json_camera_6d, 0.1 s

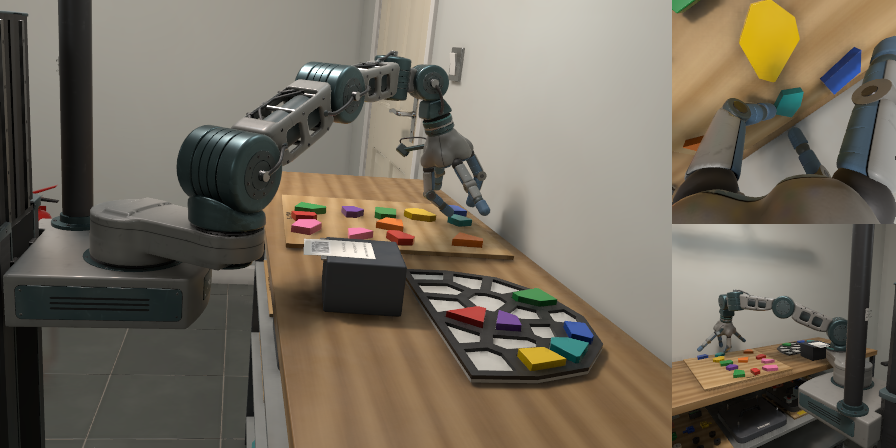R 259 -43 1391, 31 90 30, 92 -36 13, 30, tips 0 -28 159, 124 0 138, 0 21 157, -124 0 138. Base. Camera 359, 9 -96 -26
{"arm": {"position": [0.259, -0.043, 1.391], "rotation": [-0.222, -0.240, 0.945, 0.924, -0.360, 0.125], "gripper": 0.030, "thumb": [0.000, -0.028, 0.159], "index": [0.124, 0.000, 0.138], "middle": [0.000, 0.021, 0.157], "ring": [-0.124, 0.000, 0.138]}, "base": [0.000, 0.000, 0.000]}

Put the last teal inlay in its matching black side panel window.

{"arm": {"position": [0.257, -0.043, 1.393], "rotation": [-0.329, -0.228, 0.916, 0.930, -0.245, 0.273], "gripper": 0.036, "thumb": [0.000, -0.027, 0.158], "index": [0.124, 0.000, 0.138], "middle": [0.000, 0.027, 0.157], "ring": [-0.123, 0.000, 0.139]}, "base": [0.000, 0.000, 0.000]}
